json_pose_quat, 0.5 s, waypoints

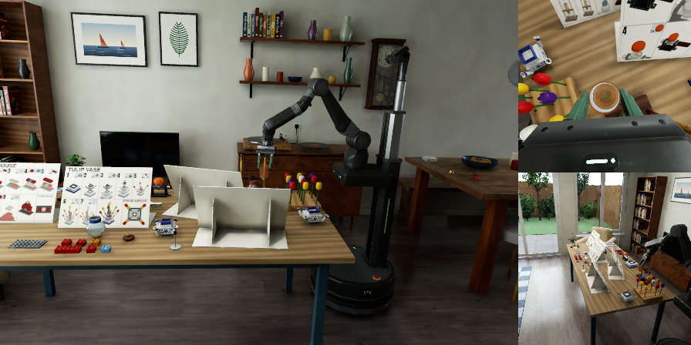R 659 159 227, 13 45 -88, 96 -29 -1, 55. Base. Camera 866 2088 732, -9 -96 -27, -100 8 3
{"arm": {"position": [0.659, 0.159, 0.227], "rotation": [0.145, -0.780, -0.578, -0.191], "gripper": 0.055}, "base": [0.000, 0.000, 0.000]}

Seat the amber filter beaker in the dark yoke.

{"arm": {"position": [0.707, 0.058, 0.251], "rotation": [0.135, -0.810, -0.533, -0.202], "gripper": 0.043}}
